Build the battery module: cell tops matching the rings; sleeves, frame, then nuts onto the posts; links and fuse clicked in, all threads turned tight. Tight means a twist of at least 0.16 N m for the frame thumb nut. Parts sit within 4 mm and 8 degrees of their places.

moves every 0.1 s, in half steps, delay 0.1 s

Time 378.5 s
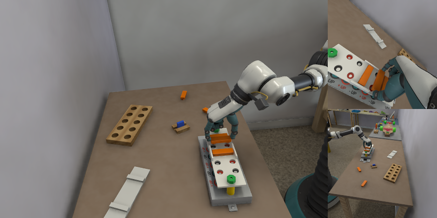C533 R530635413500600500400500497040t515509624i515583626m506545563r490542556l478542551e625600451

hold
R502500499
R501504497
R502508499
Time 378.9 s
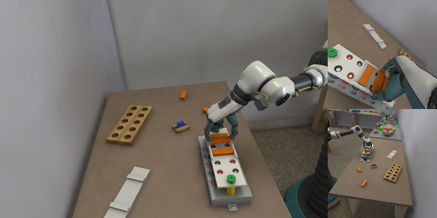C533 R530635413500600500400500497040t515509624i515583626m506545563r490542556l478542551e625600451

R502510499
R503512501t502518499r500501500
R502512499
hold
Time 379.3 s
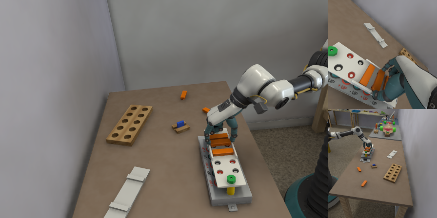C533 R530638413500600500400500497040t515508625i515583626m506545563r490542556l478542551e625600451

hold
hold
hold
hold
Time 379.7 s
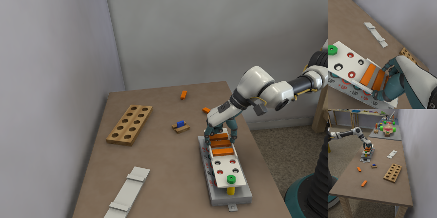C533 R530639413500600500400500497040t516508625i515583626m506545563r490543556l478542551e625600451

R504498501
R504500501t501513499i501487499
Rt500505500i500495500
R502498499t500499500i500501500
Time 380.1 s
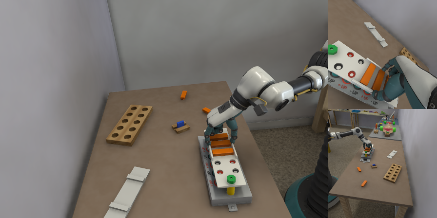C533 R530639413500600500400500497040t516508625i515583626m506545563r490543556l478542551e625601451

Rt500497500i500503500
Rt500495500i500505500
Rt500495500i500507500m500499505r500499502l500498504
Rt500497500i500505500m500498507r500498506l500499503
